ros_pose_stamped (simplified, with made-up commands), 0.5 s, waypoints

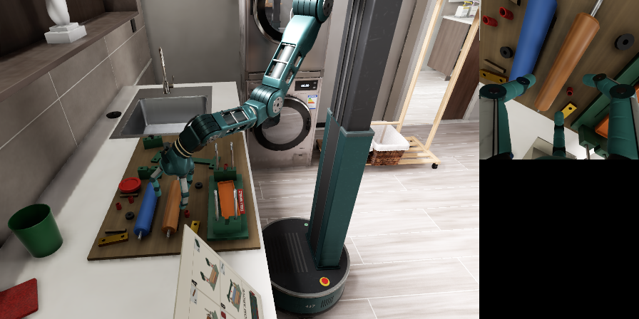R 537 350 91, 17 5 -98, -99 3 -17, 87, tips 0 -52 153, 45 26 153, -45 26 153. Base. Camera 364 1038 672, -3 -83 -56, -100 5 -2
pose: {position: {x: 0.5370, y: 0.3496, z: 0.0909}, orientation: {x: -0.694, y: 0.714, z: -0.042, w: 0.078}}
gripper: {position: 0.0870}
thumb: {thumb_x: 0.0000, thumb_y: -0.0520, thumb_z: 0.1526}
index: {index_x: 0.0449, index_y: 0.0259, index_z: 0.1525}
middle: {middle_x: -0.0447, middle_y: 0.0258, middle_z: 0.1527}
base: {forward: 0.0000, left: 0.0000, turn_left: 0.000}

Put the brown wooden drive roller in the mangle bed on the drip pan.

pose: {position: {x: 0.5451, y: 0.3512, z: 0.0909}, orientation: {x: -0.710, y: 0.699, z: -0.059, w: 0.063}}
gripper: {position: 0.0872}
thumb: {thumb_x: 0.0000, thumb_y: -0.0524, thumb_z: 0.1526}
index: {index_x: 0.0450, index_y: 0.0259, index_z: 0.1525}
middle: {middle_x: -0.0439, middle_y: 0.0256, middle_z: 0.1527}
base: {forward: -0.0002, left: 0.0000, turn_left: 0.000}
